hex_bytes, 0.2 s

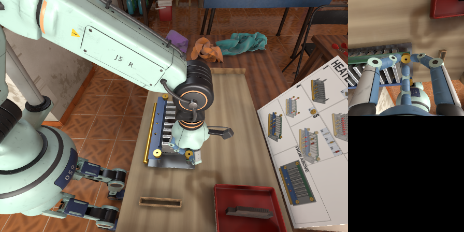R 30 464 244, 1 100 0, -64 0 -77, 24, tips 0 -20 147, 17 10 146, -17 10 146. Base. Camera 566, -3 77 64, 100 3 0

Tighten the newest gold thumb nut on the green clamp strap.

8008008007ED8082C0D06800800800800800800800800800800800800
